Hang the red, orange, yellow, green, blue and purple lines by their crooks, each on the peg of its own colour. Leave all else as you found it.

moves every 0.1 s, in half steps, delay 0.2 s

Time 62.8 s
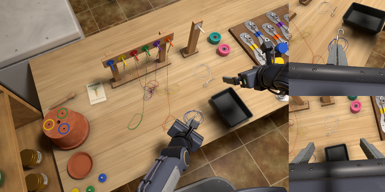C566 R574669345481582553594501533110e640600261 L531694311536562570582516444002e479604222

L424478528527474494500e472518499
L421480531527474494500e470522504
L416478530528474492500e470524506
L412476532528474492500
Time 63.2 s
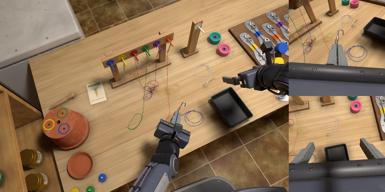C566 R574669345481582553594501533110e640600261 L516689317524545586591520464002e474606220

L413476530526474492500
L413478530526472492500
L413478530527474494500
L412478529528474492500
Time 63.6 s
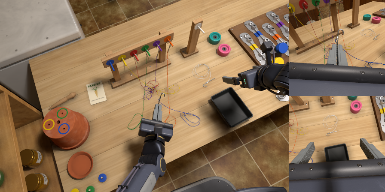C566 R574669345481582553594501533110e640600261 L498684323509526596597520486002e468611221

L417476529528474492500
L421476531528474492500
L428478535528474492500
L435480537528476492500
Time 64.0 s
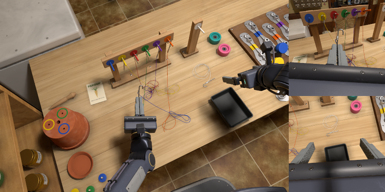C566 R574669345481582553594501533110e640600261 L480680330492507599599515507002e462618224

L444482540528478492500
L454484538524480494500
L470488532518484496500
L484490524514488498500
